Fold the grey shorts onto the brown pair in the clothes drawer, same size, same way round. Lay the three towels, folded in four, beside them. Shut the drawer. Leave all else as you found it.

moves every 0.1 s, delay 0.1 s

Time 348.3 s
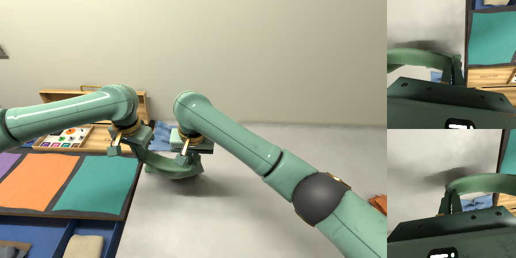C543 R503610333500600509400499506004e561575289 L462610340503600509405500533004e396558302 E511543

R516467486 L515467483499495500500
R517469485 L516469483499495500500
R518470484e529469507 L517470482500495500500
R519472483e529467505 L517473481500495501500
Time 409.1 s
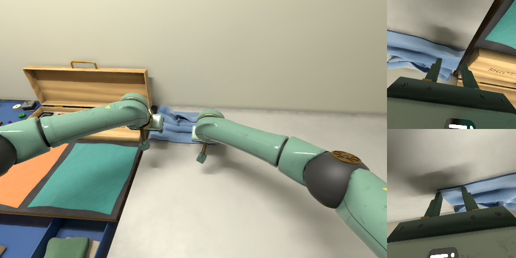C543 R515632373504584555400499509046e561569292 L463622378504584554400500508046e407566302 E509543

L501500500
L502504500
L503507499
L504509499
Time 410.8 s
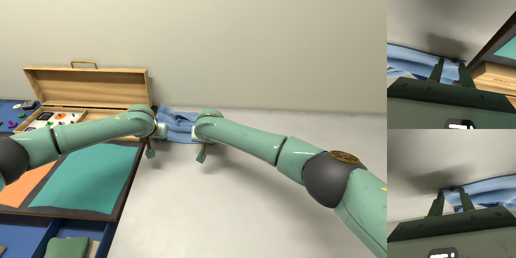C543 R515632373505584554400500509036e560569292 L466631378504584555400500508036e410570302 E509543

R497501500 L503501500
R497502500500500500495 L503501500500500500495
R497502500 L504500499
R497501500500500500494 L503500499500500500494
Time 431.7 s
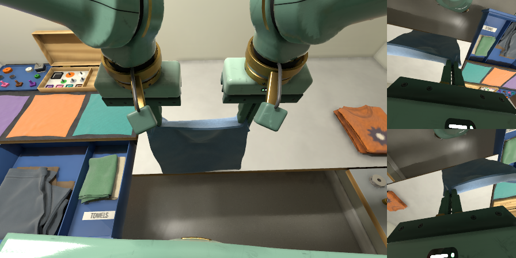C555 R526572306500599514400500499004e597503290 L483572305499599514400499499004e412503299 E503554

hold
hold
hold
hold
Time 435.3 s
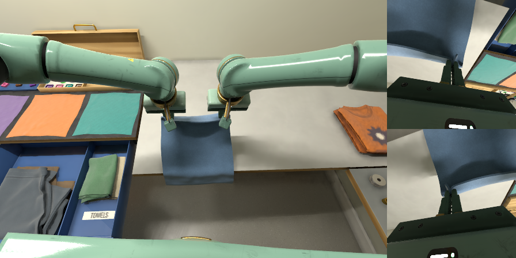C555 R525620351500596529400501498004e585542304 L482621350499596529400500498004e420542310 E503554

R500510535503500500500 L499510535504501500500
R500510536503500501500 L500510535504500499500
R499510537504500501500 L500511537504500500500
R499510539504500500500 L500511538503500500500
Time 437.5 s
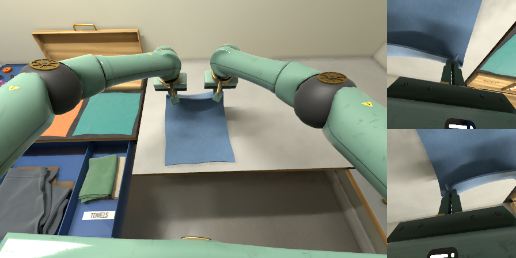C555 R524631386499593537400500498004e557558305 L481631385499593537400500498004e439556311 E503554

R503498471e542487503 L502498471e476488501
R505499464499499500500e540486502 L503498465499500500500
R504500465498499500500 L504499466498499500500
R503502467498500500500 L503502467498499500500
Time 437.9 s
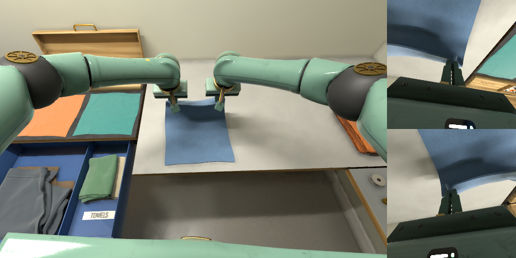C555 R525631373499593537400500498004e574553305 L483630372499593537400500498004e430552311 E503554

R503503470498500500500 L502503469
R503504471 L503505470498500500500
R503505472498499499500 L503505472
R503507473 L502507474498499500500
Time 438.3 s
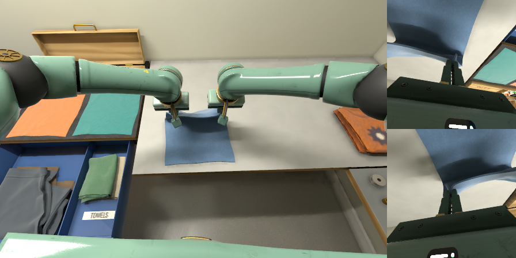C555 R527632360499594535400500497004e582551304 L484632359499594535400500498004e425552310 E503554

R503509475498500500500 L502508475
R503510477 L503509476499500500500e498501499
R503510478499500499500 L503510477499500500500
R502511480499499499500 L502511479
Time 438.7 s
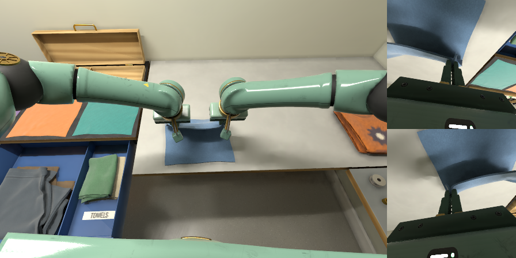C555 R528637350499594534400501497004e586553302 L485637349499594534400500497004e424553310 E503554

R502513481 L501512480498499500500
R502514482498500500500 L501513482
R502515484e502506498 L502515483
R501515486499499500500e500506499 L502515484499500500500
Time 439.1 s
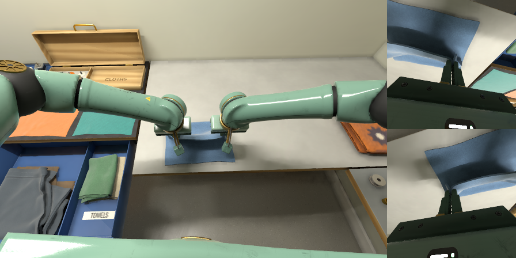C555 R529644342499595532400501496004e588556301 L486643340499595532400500496004e424556309 E503554

R501516486499499499500 L501516485
R501517488 L501516487499500500500
R501518490499499500500 L501518488499500500500
R501520492499499500500 L501519490499499499500
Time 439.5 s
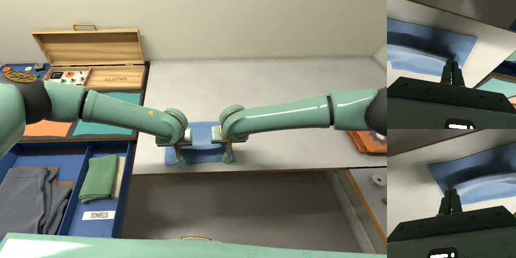C555 R529651337499595530400501495004e588560300 L486651335499595530400501496004e425561308 E503554

R501518493 L500518492499499499500
R500511495 L499511495
hold
R500500500 L500499499
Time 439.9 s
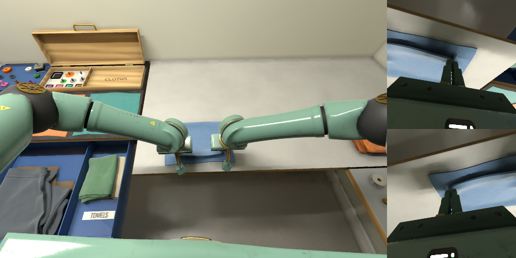C555 R529655336499595530400501495004e587563299 L486655333500596529400501495004e426565307 E503554

hold
L500500500
R500503499 L500503500501500500500
R500506498501500500500 L500506499502500500500
R500508498502500500500 L500507498502500500500e504503499
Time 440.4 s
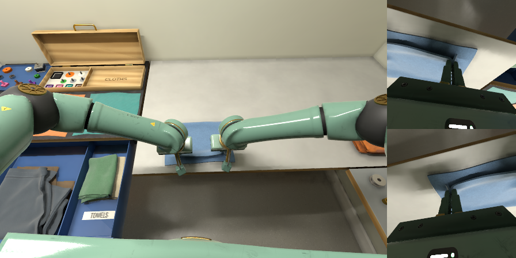C555 R529657336499595530400501495004e587565298 L486656333500595531400501495004e426566306 E503554

R500507499503500500500 L500507498502500500500
R500507499503500500500 L500507499503500500500
R501507499502500500514 L499507499502500500514
R502505499502500500507 L498504499501500500507
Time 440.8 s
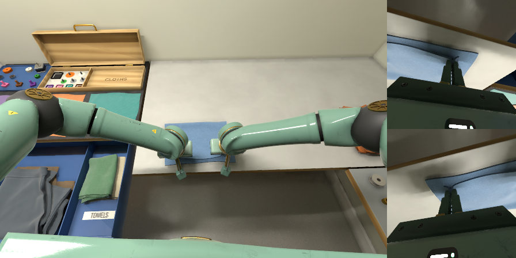C555 R529661335499594534400501495018e586567297 L486660333500594534400501495007e427568306 E503554

R503501499501500500500 L497502499501500500511
R504500499500500500507 L496500499
R505500500500500500514 L496500499500500501507
R504500500 L496500500
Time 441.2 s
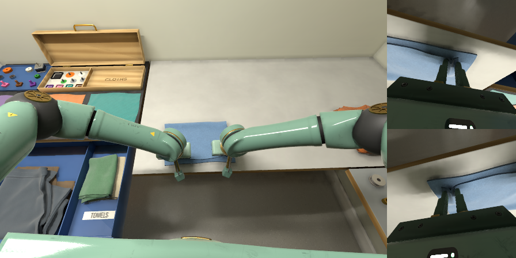C555 R531661335499594535400501495025e588568297 L485660333499594534400501495025e426568305 E503554

R504500500500500500507 L496500500500500500507
R504500500 L495500500
R504500500500500499507 L496500500500500500507
R505500500 L496500499
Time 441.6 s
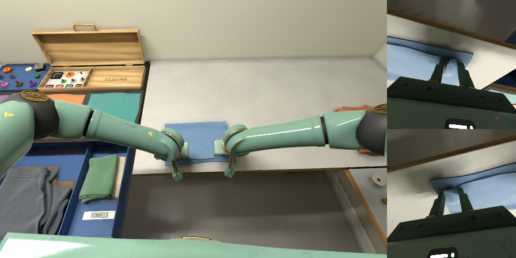C555 R533661335500594535400501495039e589567296 L483660333499594534400501495039e424568305 E503554

R505500500500500500507 L496500499500500500507
R504499500 L496500500
R503499500 L496500500
R502500500
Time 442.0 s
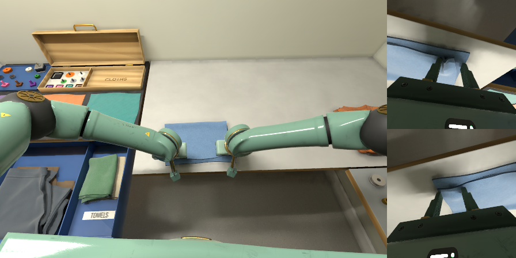C555 R534661335499594535400501495046e590567296 L481660333500594534400501495046e423568305 E503554

hold
hold
R500488499e503491503 L500488501498500500500
R500477498501501500500e507484504 L500477504496501500500
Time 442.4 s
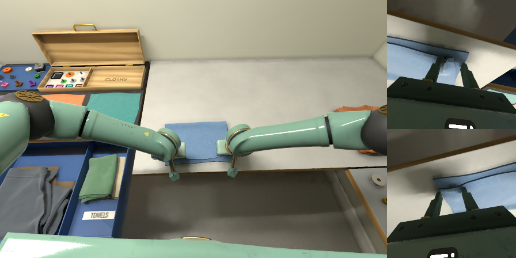C555 R534659335499594534400501495046e591566296 L481658333500594533400501495046e422567305 E503554

R500473496 L501473507495501501500
R500474494501501500500 L501474510495501501500
R500475492501501501500 L502476515495501500500
R499476491501501501500 L502477519495501500500
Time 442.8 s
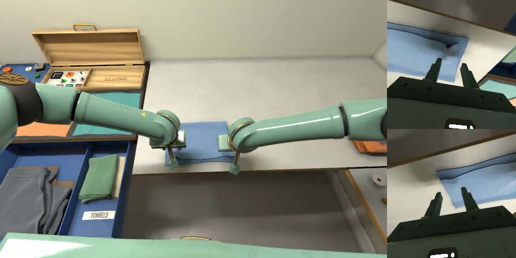C555 R535648333499593536400500497046e595559297 L482647337500596526400501497046e421558308 E503554

R498477489501501500500 L503478523496501501500
R499480488501501500500 L503480524496501500500
R500488492 L502488515497501500500e507491504
R500496497
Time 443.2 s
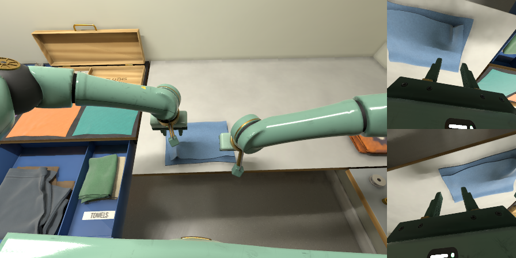C555 R534639329499593538400500498046e598555296 L483640346500598521400500499046e424553310 E503554

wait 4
L500500500
hold
hold
hold
R500503499e501508498 L500503499e498507499
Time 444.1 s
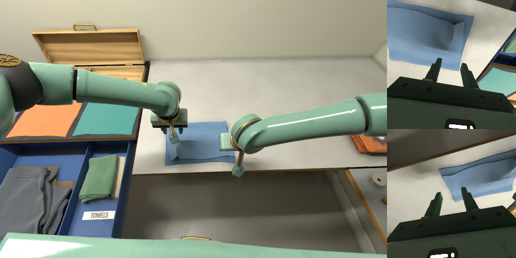C555 R534639329499593537400500498046e598555296 L483640346500598521400500498046e424553310 E503554

R500510499e506528493 L500510499e495521498
R500518500e510547488 L499518500e492535497
R500523500e509554486 L500523500e493541497
R500524500e506554485 L500525500500500500500e494541497
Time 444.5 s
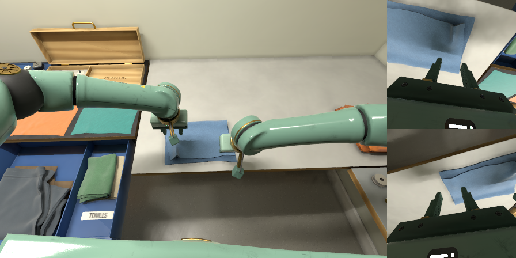C555 R534640327499593537400500498046e601567291 L482640345500598521400500498046e421561307 E503554

R500521500e504550486 L500521500e495538497
R501515500e504545487 L500515499e494534498
R500506500e501534487 Le495523497
Re499518491 L500500500
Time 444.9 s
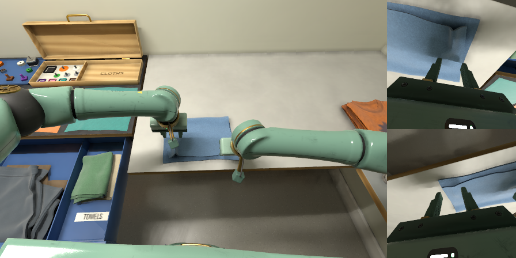C555 R534639325499593537400500498046e603577282 L482640342500598520400500499046e419566303 E503554

hold
hold
hold
R497500496502500500500 L503499514
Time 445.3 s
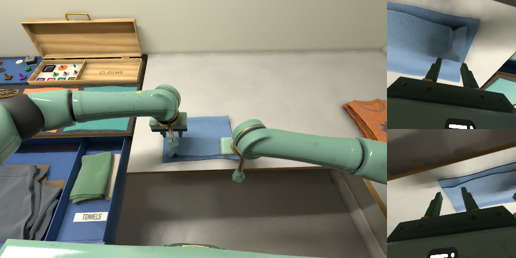C555 R534639325499593537400500498046e603578282 L482640342500598521400500499046e419566303 E503554

R494498493503499500506 L507497528500499500500
R490499492504499500500 L512496530
R486500494504499500500 L515496525501499500500
R482500495504499500500 L517496520
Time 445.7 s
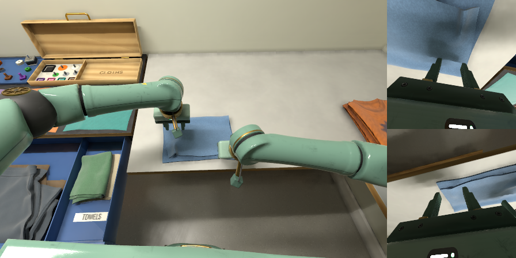C555 R531639322499591542400500497052e600581281 L486639353499598520400500497046e428566306 E503554

R479500496504499500500 L519497517501499500500
R478502498503499500500 L520499513
R477503499503499500500 L521500510500499500500
R477504501504499500500 L520501508
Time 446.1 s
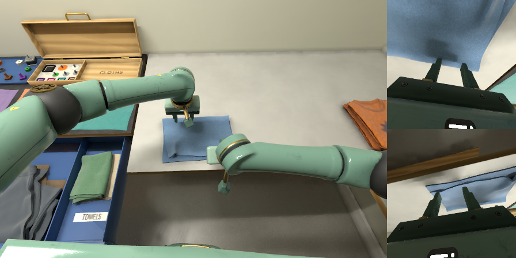C555 R520640321498588547400500496052e593585283 L495638360499598520400500496046e440566307 E503554

R478505502504499500500 L519501505501499499500
R480506503504499500500 L517502503501498499500
R482507503504499501500e484504504 L514503501
R485509504504499501500 L510504500
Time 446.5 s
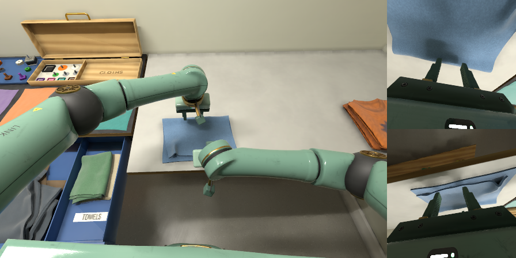C555 R512642322498586551400501494052e584588284 L502639362499598520400500494046e449567306 E503554

R489508505503499500500 L506505500501499500500
R494505503502499500500 L503503500
hold
R500500500
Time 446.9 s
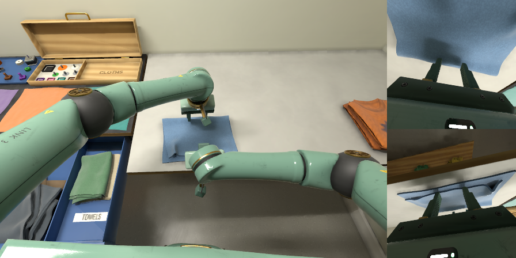C555 R508645324497584555400500493052e582589284 L504640362499598521400500493046e452567306 E503554

hold
L500500500
R500501500 L500504500
R500503500 L500508500
R500504500 L500509499
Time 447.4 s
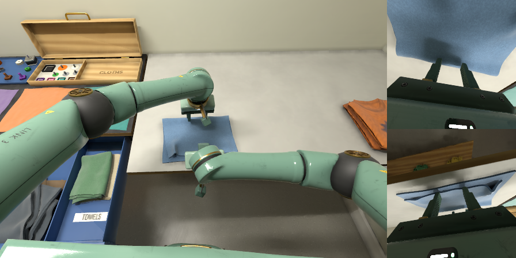C555 R508646324497584555400500493052e581589284 L504642362499598521400501493046e452568305 E503554

R500504500 L500509499
R500504500 L500509499
R500504500 L500508500
L500505500
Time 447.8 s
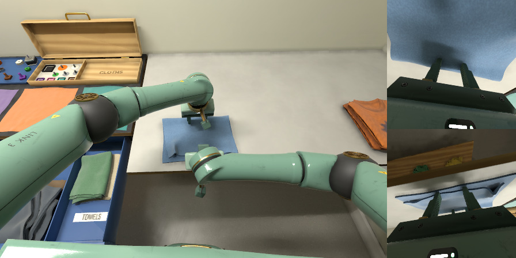C555 R508647324496584555400500493052e581589284 L504646362499598521400500493046e454570304 E503554

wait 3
R500503500
hold
hold
R500503500499500500494 L500502500499500500495
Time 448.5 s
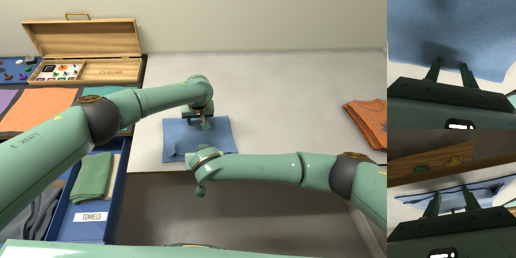C555 R508648324496583555400500493052e581589284 L504646363499598521400500493046e454570304 E503554

hold
hold
R501502500
R501502500500500500495 L500501499500500500495
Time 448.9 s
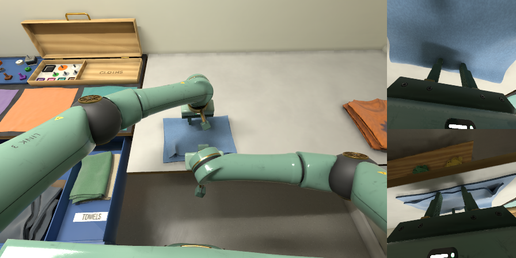C555 R508647324496584555400500493046e581589284 L504646363499598521400500493041e455570304 E503554

hold
hold
R501502500499500499494 L500501500500500500495
hold
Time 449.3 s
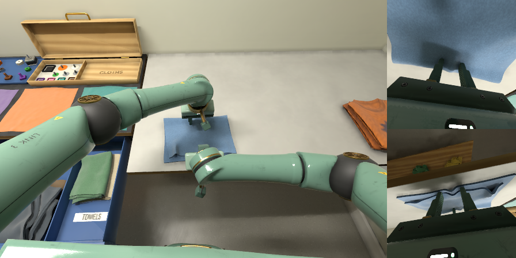C555 R508647324496584555400500493035e581589284 L504646362499598521400500493032e455570304 E503554

hold
hold
R500503500500500500494 L500501500500500500495
hold
hold
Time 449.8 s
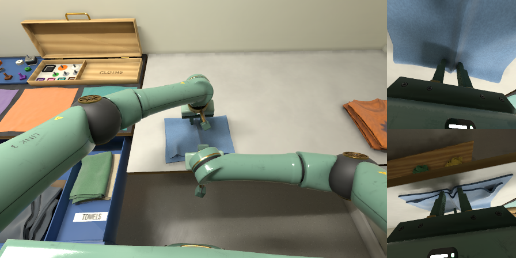C555 R508648325496583555400500493029e581589284 L504646363499598521400500493027e455570304 E503554

hold
R501502500499500500495 L500501499500500500495
hold
hold
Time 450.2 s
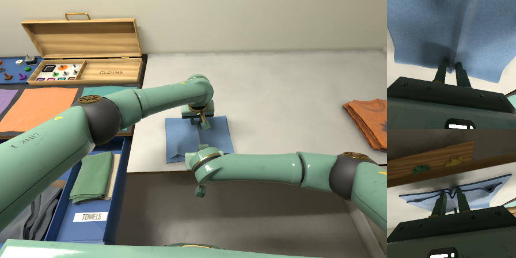C555 R508647324496584555400500493024e581589284 L504646362499598521400500493022e455570304 E503554

hold
R500502500500501500494 L500501500500500500495
hold
hold
hold
